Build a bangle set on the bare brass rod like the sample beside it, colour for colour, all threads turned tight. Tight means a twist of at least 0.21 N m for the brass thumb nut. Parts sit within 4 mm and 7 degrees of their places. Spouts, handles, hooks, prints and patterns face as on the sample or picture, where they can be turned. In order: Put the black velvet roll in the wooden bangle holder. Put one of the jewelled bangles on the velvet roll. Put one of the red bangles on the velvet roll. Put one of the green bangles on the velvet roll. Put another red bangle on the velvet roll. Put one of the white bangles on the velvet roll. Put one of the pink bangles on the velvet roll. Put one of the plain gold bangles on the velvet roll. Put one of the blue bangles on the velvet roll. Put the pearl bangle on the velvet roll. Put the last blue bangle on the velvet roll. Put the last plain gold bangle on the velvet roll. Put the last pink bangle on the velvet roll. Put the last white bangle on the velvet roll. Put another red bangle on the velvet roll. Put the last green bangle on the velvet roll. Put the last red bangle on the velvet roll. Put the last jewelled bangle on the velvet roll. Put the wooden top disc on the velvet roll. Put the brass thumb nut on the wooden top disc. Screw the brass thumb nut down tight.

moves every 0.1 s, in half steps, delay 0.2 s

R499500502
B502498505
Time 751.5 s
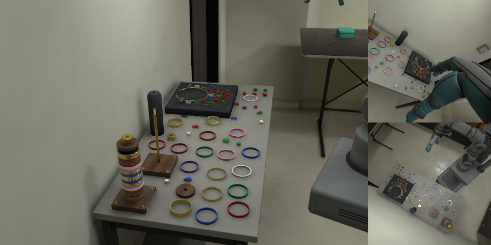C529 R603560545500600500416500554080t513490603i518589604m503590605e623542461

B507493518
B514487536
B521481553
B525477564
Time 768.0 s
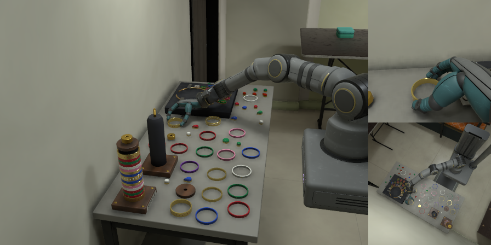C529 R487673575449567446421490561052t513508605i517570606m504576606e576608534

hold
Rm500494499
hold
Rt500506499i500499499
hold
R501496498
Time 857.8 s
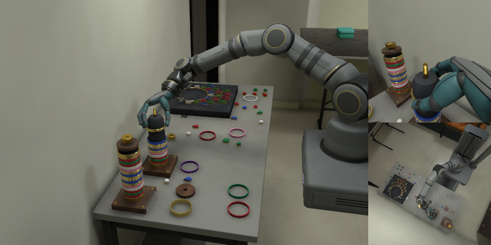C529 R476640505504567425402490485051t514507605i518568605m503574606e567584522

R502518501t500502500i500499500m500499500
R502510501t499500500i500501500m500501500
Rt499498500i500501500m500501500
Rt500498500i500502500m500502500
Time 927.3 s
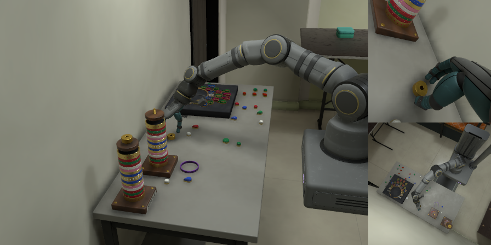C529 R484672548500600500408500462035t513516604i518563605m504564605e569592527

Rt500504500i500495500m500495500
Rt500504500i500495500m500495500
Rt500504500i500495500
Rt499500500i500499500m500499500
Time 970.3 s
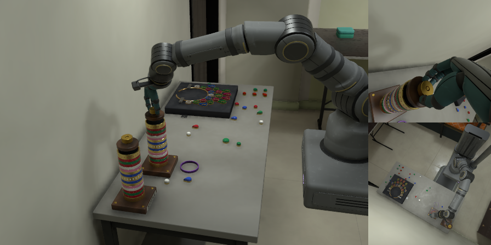C529 R475625505500600500465500594025t505520604i521555605m504560605e563565467

R524430496t506487500i500517500m500512500
R546414492t507483501i498520501m500516500
R568412486t505488501i497513500m500511500
R585426484m500504500
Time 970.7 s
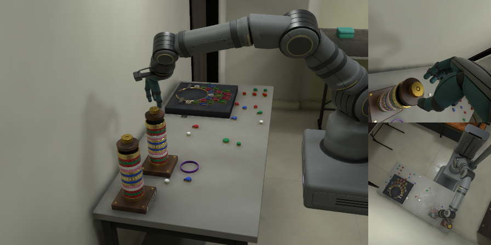C529 R478615504500600500465500594049t509509604i521570605m504572606e567560468

R587446485
R576466488t501500500
R555482490
R533492495
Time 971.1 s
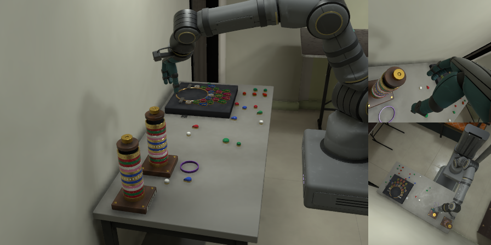C529 R493604501500600500465500594060t512503604i518575605m504576606e582550469

hold
R504498501
hold
hold
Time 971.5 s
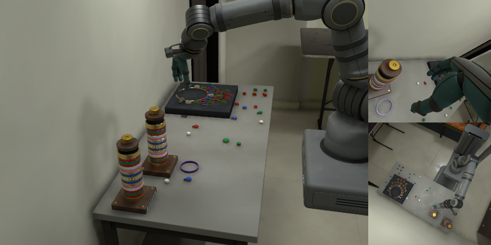C529 R497603501500600500465500594060t512503604i518575605m504576606e586548470

hold
hold
hold
hold
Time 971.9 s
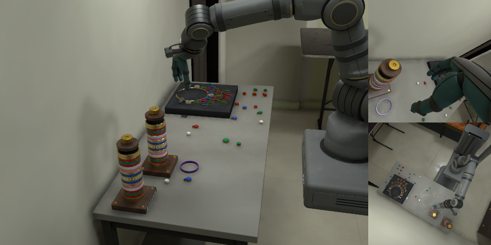C529 R497603501500600500465500594060t512503604i518575605m504576606e586548470

hold
hold
hold
hold
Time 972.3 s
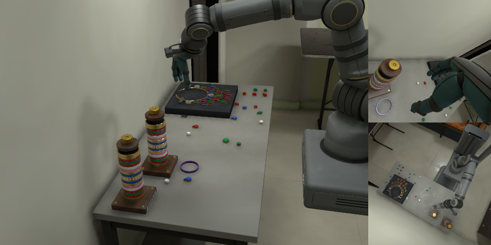C529 R497603501500600500465500594060t512503604i518575605m504576606e586548470

done
